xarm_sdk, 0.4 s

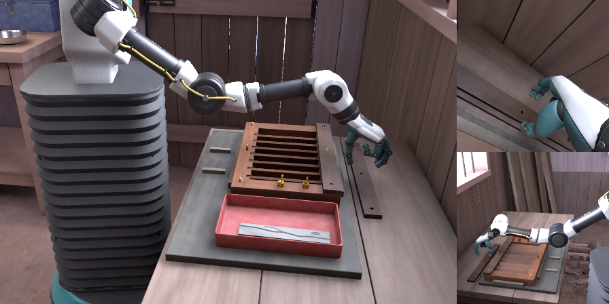R 699 -340 51, 2 -1 -100, 98 -21 2, 55, tips 15 12 124, 24 82 125, 7 82 125, -10 40 66, -22 39 59. Base. Camera 247 -1334 603, 9 88 -46, 100 -9 1
arm.set_servo_cartesian([699.2, -340.2, 51.4, 178.6, 0.3, 77.6])
arm.set_gripper_position(486)
arm.move_thumb(14.5, 11.7, 124.4)
arm.move_index(24.1, 81.6, 125.1)
arm.move_middle(6.7, 81.6, 125.3)
arm.move_ring(-9.8, 40.4, 65.8)
arm.move_little(-21.5, 39.4, 59.4)
base.move(0.0, 0.0, 0.0)

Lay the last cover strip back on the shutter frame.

arm.set_servo_cartesian([699.3, -339.9, 43.2, 178.4, 0.1, 77.7])
arm.set_gripper_position(489)
arm.move_thumb(14.5, 11.2, 124.4)
arm.move_index(24.1, 81.8, 125.1)
arm.move_middle(6.6, 81.7, 125.3)
arm.move_ring(-9.8, 40.3, 65.4)
arm.move_little(-21.3, 39.4, 59.5)
